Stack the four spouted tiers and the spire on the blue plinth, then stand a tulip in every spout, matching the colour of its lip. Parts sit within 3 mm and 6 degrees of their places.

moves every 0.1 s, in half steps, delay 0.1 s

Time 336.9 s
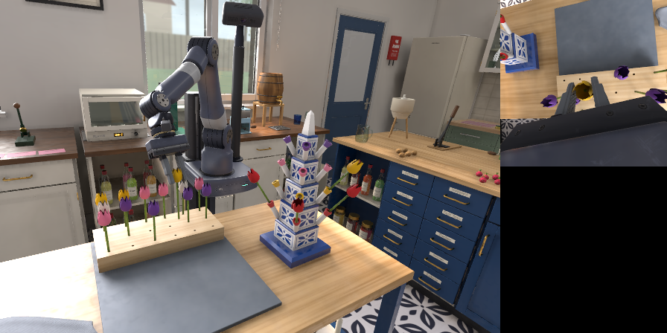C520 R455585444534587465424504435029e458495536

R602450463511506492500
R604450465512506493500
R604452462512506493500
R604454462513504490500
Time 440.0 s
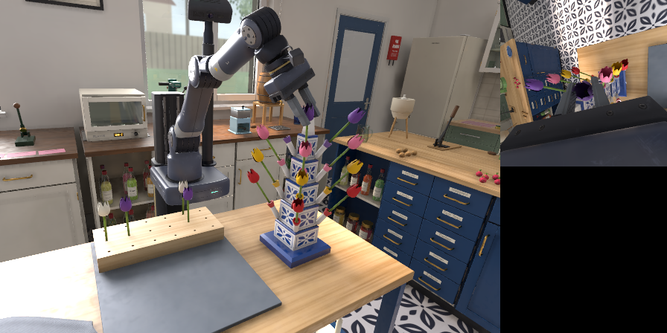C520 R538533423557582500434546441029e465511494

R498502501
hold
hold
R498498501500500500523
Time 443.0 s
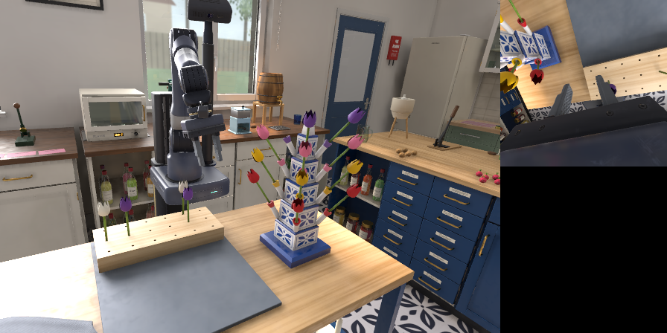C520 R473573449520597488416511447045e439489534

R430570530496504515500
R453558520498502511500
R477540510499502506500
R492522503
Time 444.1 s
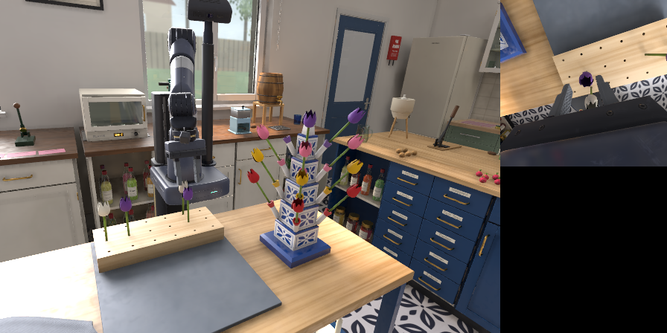C520 R458591456509598485414500450045e438489536

hold
hold
R497514500
R496532498
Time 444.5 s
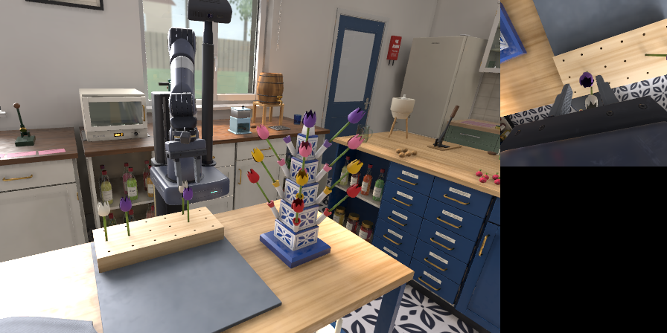C520 R458592456509598485414500450045e438489535

R498546497
R499552498
R498546501
R498532501
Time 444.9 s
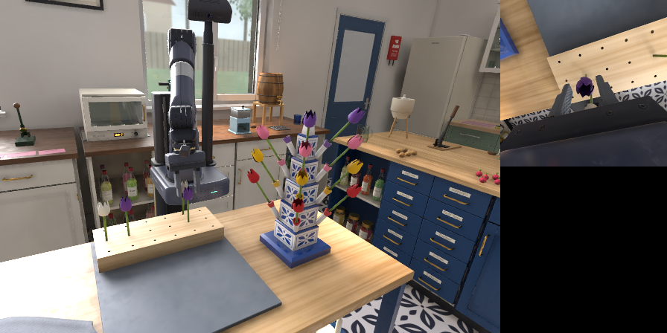C520 R458602455509599485414500450045e439490529

R498516501
hold
hold
R500498500498500501482
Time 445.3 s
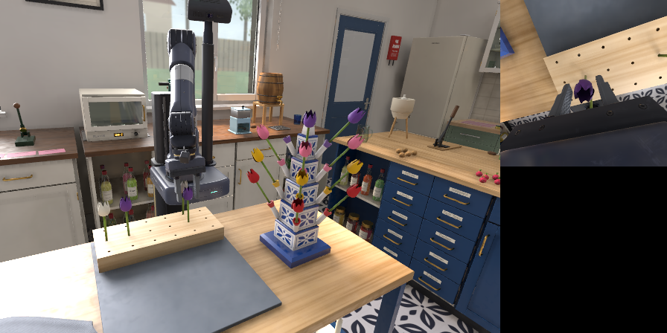C520 R457605456509598485414500450045e439491526

hold
R498500501500500500500
R498500501
hold
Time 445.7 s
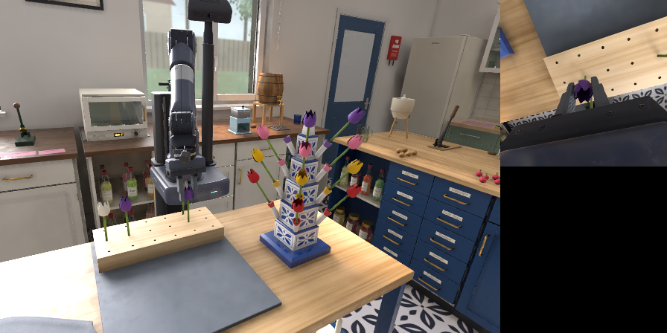C520 R457605455509598485414500450029e439491526

hold
R500478500
R500456500
R501434502
R507424502
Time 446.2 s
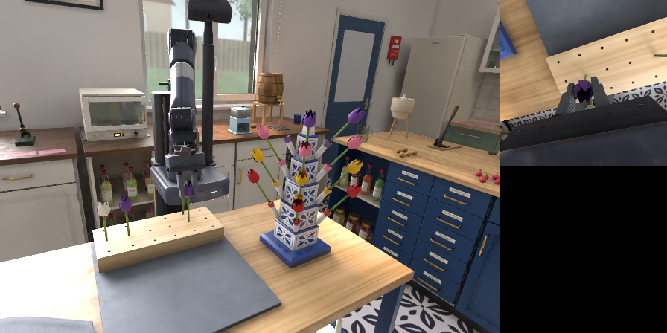C520 R458600455509598485414500450029e439490530

R528422511496502501500
R553428520492502503500
R576428531491502504500
R588430534490504503500
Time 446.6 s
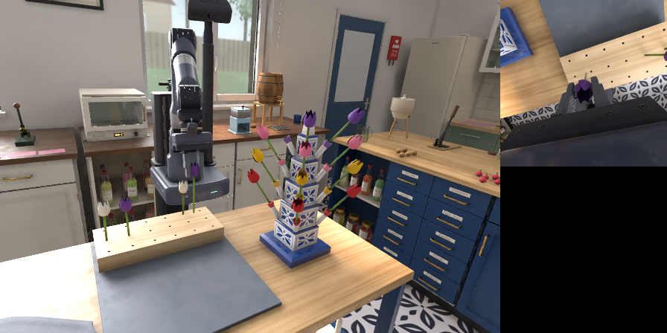C520 R464584458507598481413497451029e437488541

R592430536488504501500
R592432536490504503500
R592430536490504503500
R592428533488504504500
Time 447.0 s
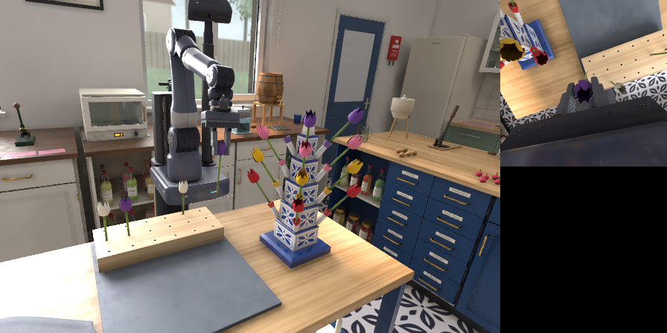C520 R484568466504596473412490454029e434488548

R591426532486504505500
R593426530486502505500
R590426527484502505500
R592426523482504503500
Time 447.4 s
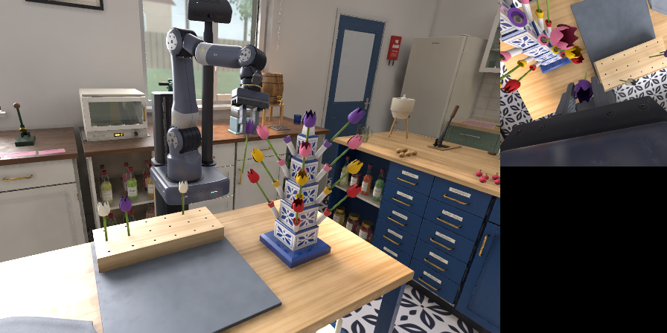C520 R504552474499593463411482458029e437488545

R597426520480502503500
R598428514478502501500
R598428514480502500500
R600430513480502500500
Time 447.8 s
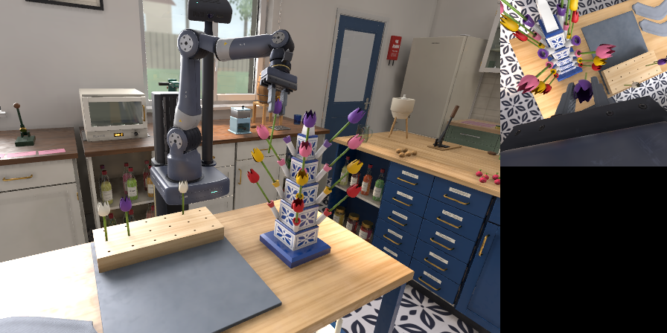C520 R525535478496586449410474464029e449490540

R594438512482502499500
R583450510483500498500
R561470502486500498500
R538488494492500499500
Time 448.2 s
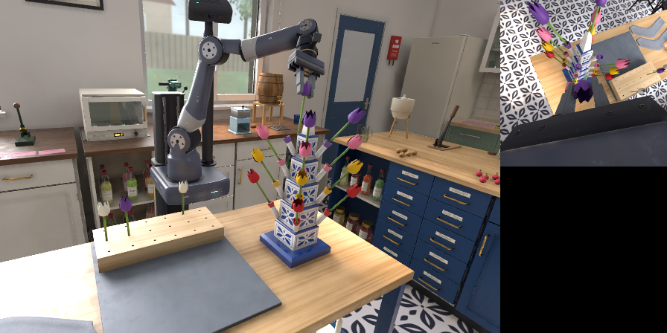C520 R546522482495578438410470469029e468495538

R516498491
R502500496
hold
hold
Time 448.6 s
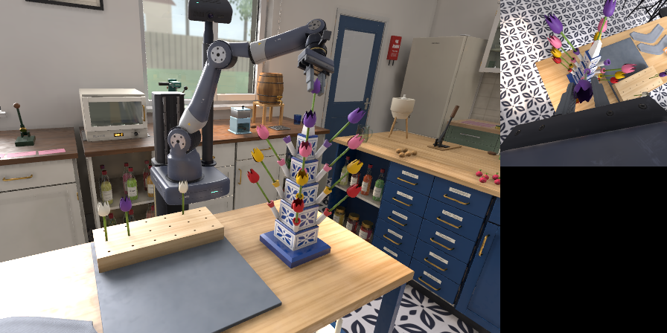C520 R551521481496576435409470470029e473497537

hold
hold
hold
R494498499
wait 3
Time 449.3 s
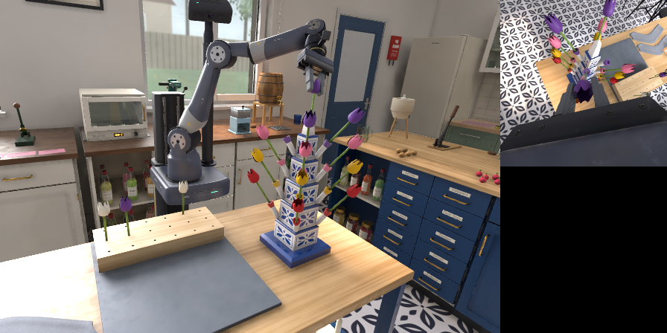C520 R551521481496576435409470470029e473497538

R495506496497500500500
R492512493
R492516489
R492520486
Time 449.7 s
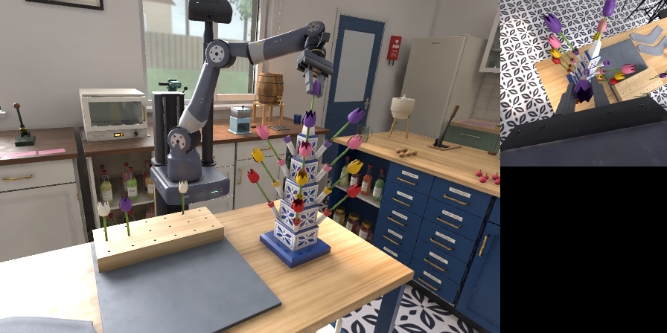C520 R550522480496575434409469471029e472496538

R491528482
R492530479
R493528480
R494526485
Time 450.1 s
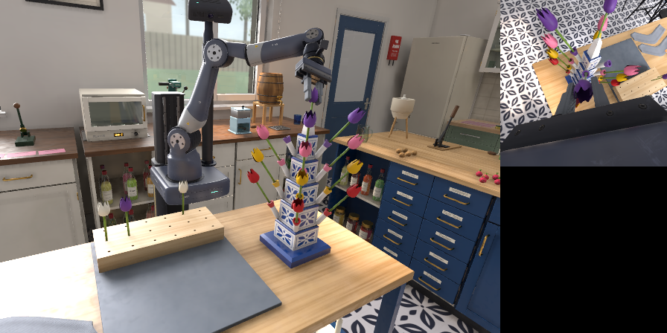C520 R549528477496575434409469471029e470496537

R494518489
R494512492
hold
hold
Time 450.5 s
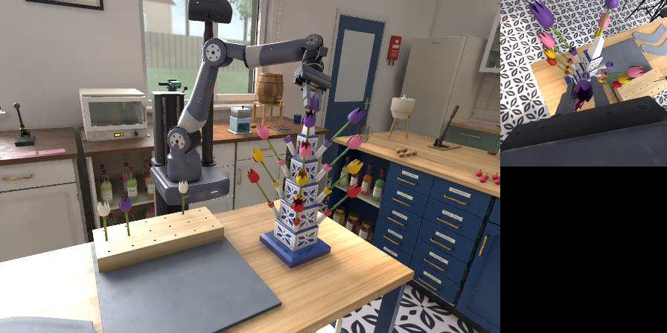C520 R549532474496575434409469471029e470496536

hold
R497498500500498500523
hold
R497500500
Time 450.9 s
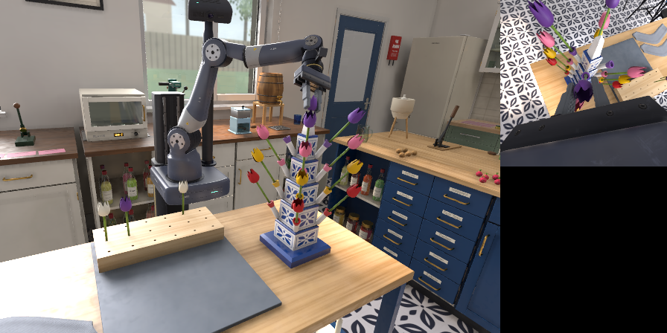C520 R549533474496575434410469470034e470496536

hold
hold
hold
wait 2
R498482514
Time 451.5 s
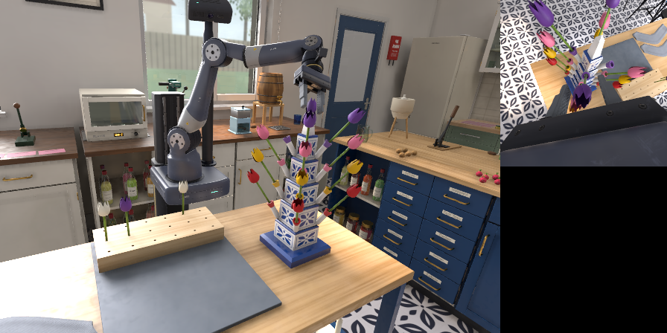C520 R549533474496575434410469470052e470496536

R502464529
R499454538
R493456540502500499500
R469470536507496502500
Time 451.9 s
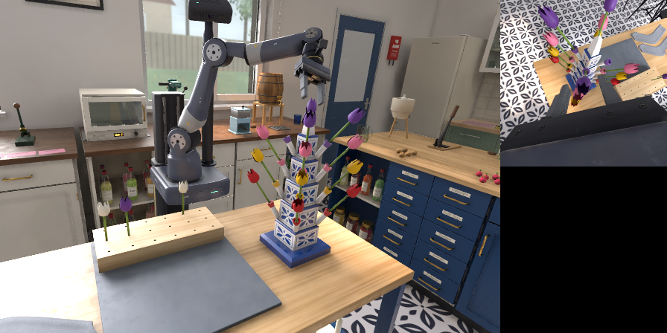C520 R549525481497575434410469470052e470495538

R439490528512490506500
R409512516516484508500
R391528504520480510500
R384542489521480512500
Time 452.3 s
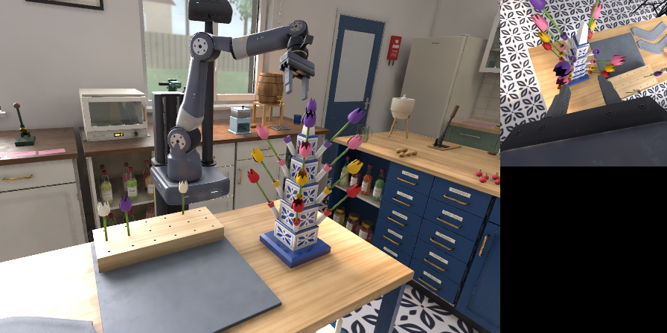C520 R535525485499581442415469458052e457491541

R388548474518482511493
R393552460517482510500
R398554454514482509500
R402556449514484509500
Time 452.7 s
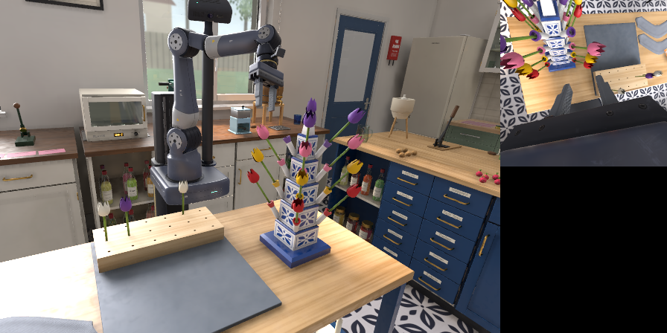C520 R511536479500588453424469442045e437488545

R402556446514484509500
R400554447514482509500
R398554451516482508500
R398554454515482506500
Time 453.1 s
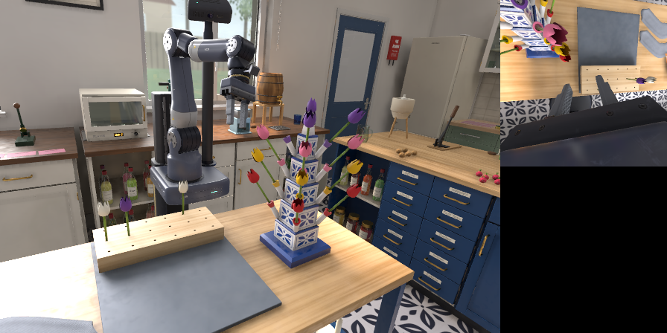C520 R489549467499593463435472429045e431489550

R398554454515480506500
R400552453515480506500
R398554451515480506500
R398556451515482506500
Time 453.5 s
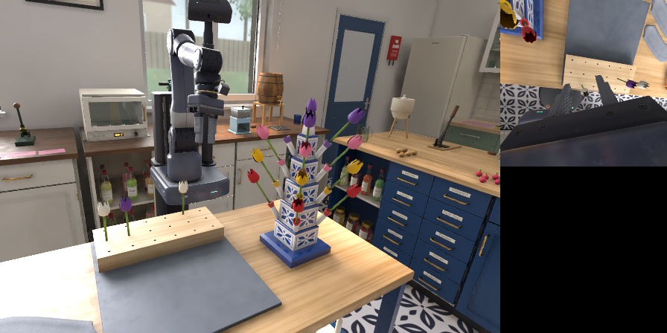C520 R467561457500597475448479417045e434488550

R400556450514482505500
R402554449514480505500
R400554447514480505500
R399554448514480505500
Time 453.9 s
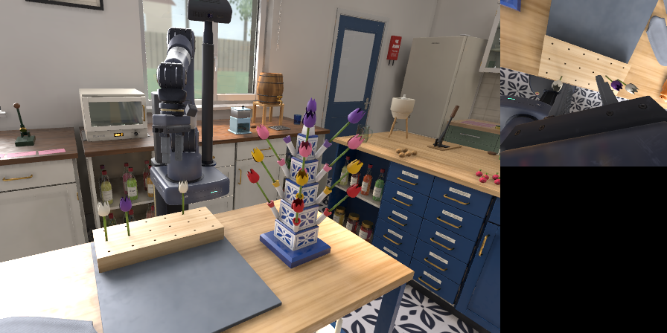C520 R445573447501599486461487409045e437489537

R399552448515480504500
R407554452514480502500
R420554460511482502500
R445548474507488502500
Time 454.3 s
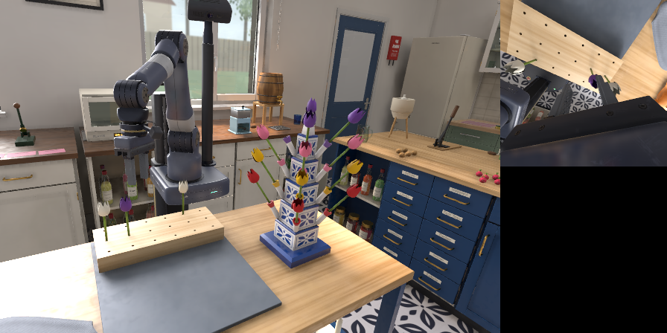C520 R424585436501600497475498403045e433493518

R471538484504494502500
R490520493
hold
hold
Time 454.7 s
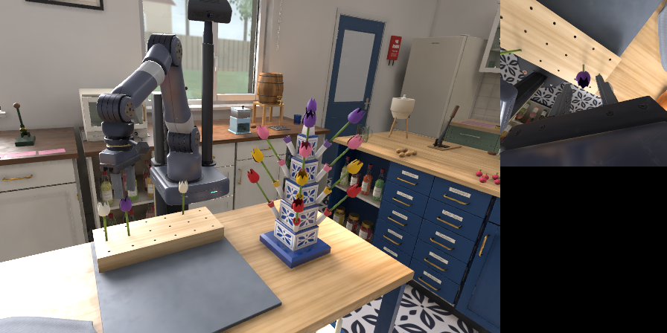C520 R418592433501600500479500402045e430496509

hold
hold
hold
R502498503
hold
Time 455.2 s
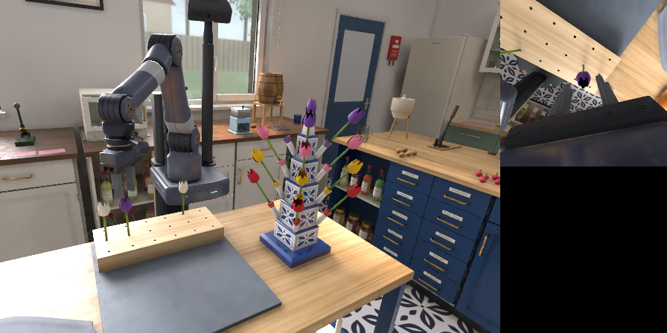C520 R419592433500600500479500402045e430496509

hold
R500500500
hold
R498506501
R494520505
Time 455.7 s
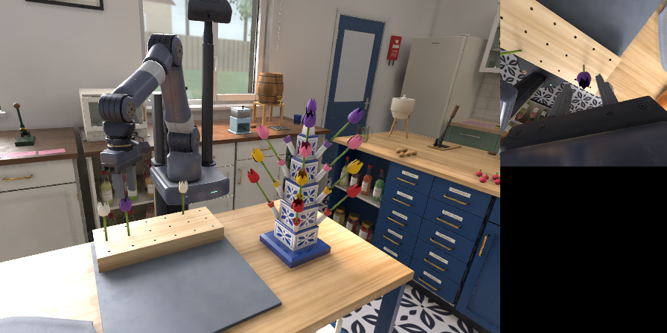C520 R419592433500600500479500402045e430496509

R492538506
R495552504
R498552501
R501540502
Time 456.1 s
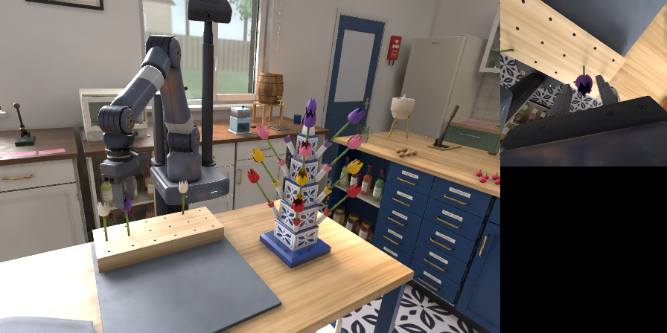C520 R418601434500600500479500402045e429498506

R500522503
R498508501
hold
R501500502
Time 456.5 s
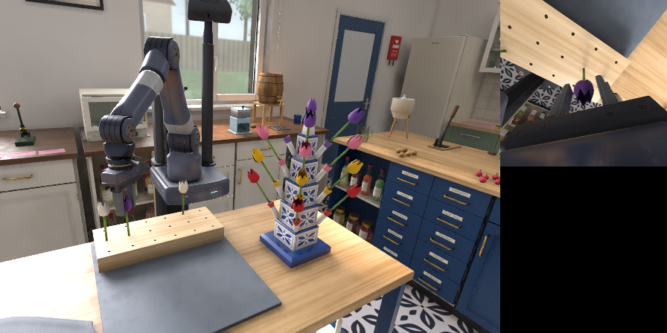C520 R418605434500600500479500402045e429499504

R501500502500500500483
hold
hold
hold
hold
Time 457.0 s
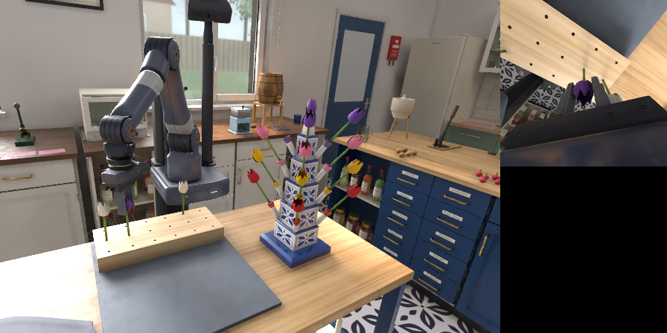C520 R418605434500600500479500402029e429499504

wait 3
R500478500
R500456500
R501434502
R507424502
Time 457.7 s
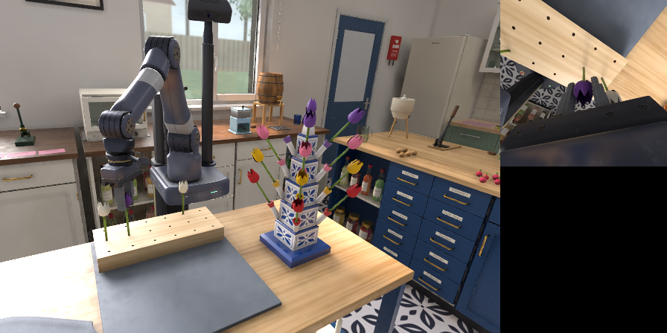C520 R418601434500600500479500402029e429498506

R529420506499500496500
R556424511497502490500
R577424512494502485500
R592426516494502482500
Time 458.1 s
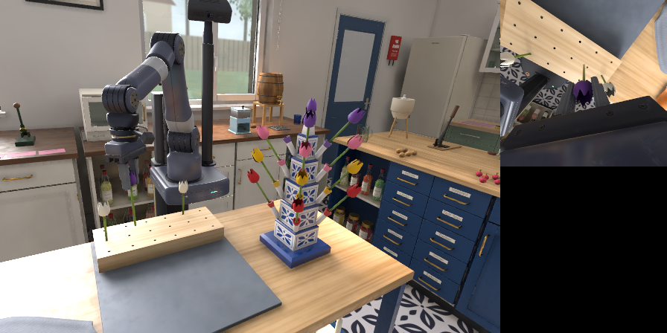C520 R424584435504600499479500402029e431494514

R598426517496502481500
R596426515496502481500
R596424515494502482500
R598424517494502482500
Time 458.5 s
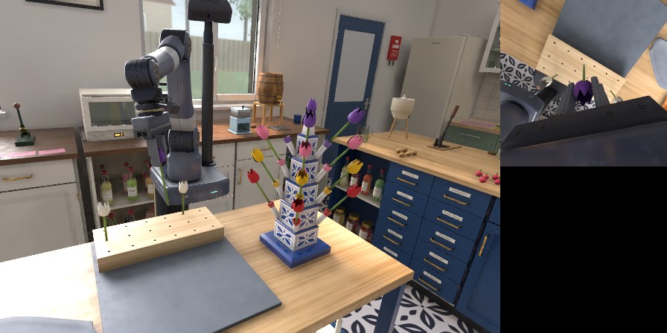C520 R445568438517598494477498403029e435491525

R598426517496502481500
R598424517494502479500
R596426515494502479500
R599424516494502479500
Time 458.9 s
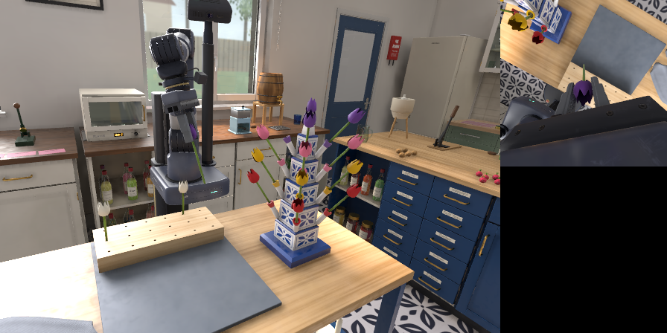C520 R466551442530595489475497403029e437489532

R601424512494502479500
R600422510494502479500
R593426518496502481500
R592430529500502483500
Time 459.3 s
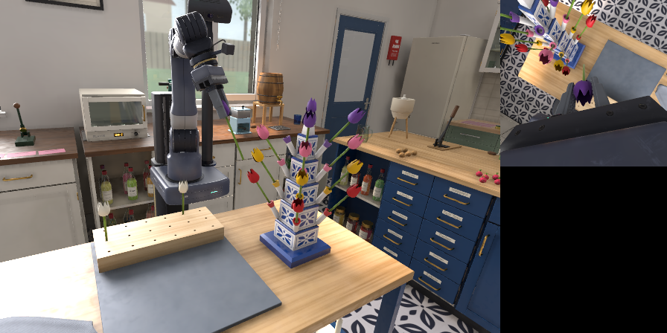C520 R488534445543589485473496404029e439489535

R582440543503500488500
R569454548507498492500
R550476540506498495500
R532496523505500496500
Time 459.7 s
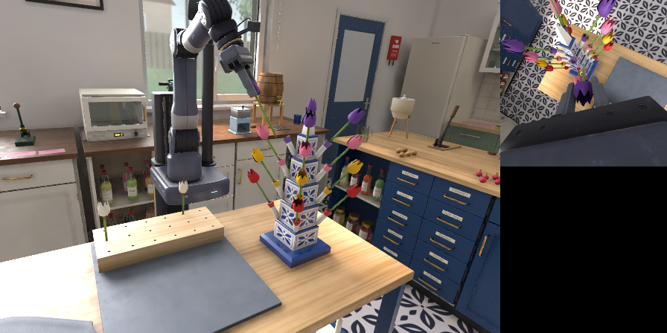C520 R507521454550585486473500404029e440489536

R514504509503500498500
R502502503
hold
hold
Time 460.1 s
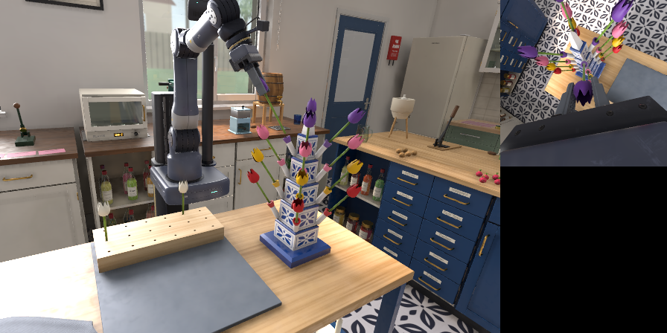C520 R511521457552585488473503404029e441489536

hold
hold
R497500500
hold
R497500500
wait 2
R500506500
R502514499501500502500
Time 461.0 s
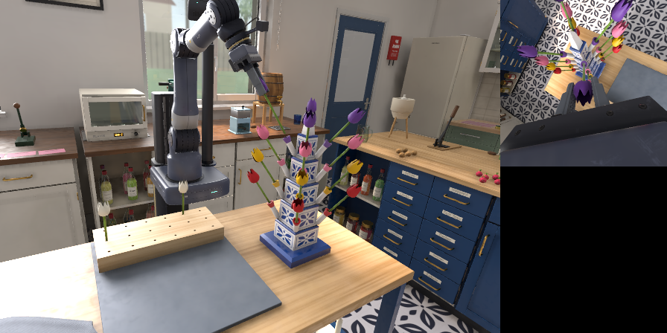C520 R511521457552585488473503404029e441489537

R506520498
R513522498
R516526498
R518530497
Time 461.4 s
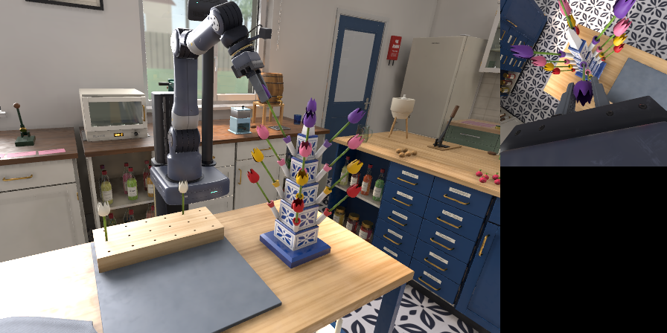C520 R513526456551585489473503404029e441489536

R516530495
R515526496
R509518498
R506512498
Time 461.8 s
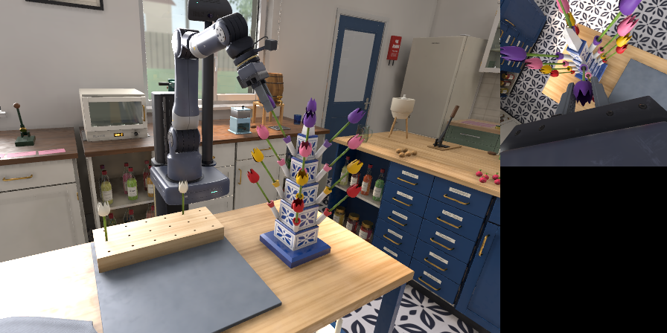C520 R517532455551585489473503404029e443489534

R502506499
hold
hold
R498498501500500500523
hold
